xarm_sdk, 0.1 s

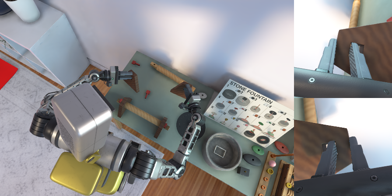R 542 -309 159, 83 51 -22, 30 -7 95, 23. L 498 36 148, 48 -85 -21, -31 6 -95, 23. Base. Camera 47 -218 1141, 33 10 -94, 36 -93 3
right.set_servo_cartesian([542.1, -309.4, 158.7, 103.0, -12.3, 118.6])
right.set_gripper_position(178)
left.set_servo_cartesian([498.1, 35.5, 148.1, -102.5, -13.7, -147.6])
left.set_gripper_position(178)
base.move(0.0, 0.0, 0.0)

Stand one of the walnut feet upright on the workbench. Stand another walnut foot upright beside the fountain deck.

right.set_servo_cartesian([535.6, -330.3, 152.1, 95.0, -5.0, 116.8])
right.set_gripper_position(3)
left.set_servo_cartesian([489.0, 34.0, 146.6, -94.7, -5.3, -147.4])
left.set_gripper_position(0)
base.move(-0.2, 0.0, 0.0)
